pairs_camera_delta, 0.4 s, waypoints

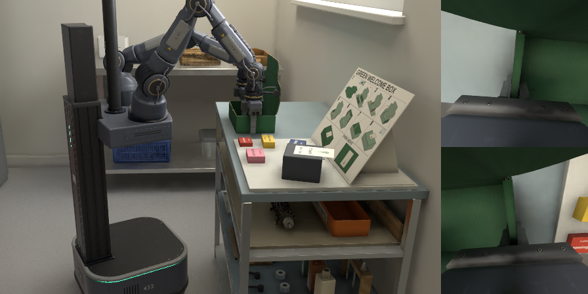R 123 -67 1784, -1 94 34, 10 33 -94, 9. L 99 -145 1999, -2 94 34, 10 34 -94, 12. Base. Camera 554, 2 -94 -34

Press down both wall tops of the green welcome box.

R: position x=+0 y=-7 z=-2 rotation rx=+0.2 ry=-0.8 rz=+0.1 grip=+17 | L: position x=+0 y=-7 z=-4 rotation rx=-0.1 ry=-0.4 rz=-0.4 grip=+15 | base forward=+0 left=+1 turn_left=+0.0
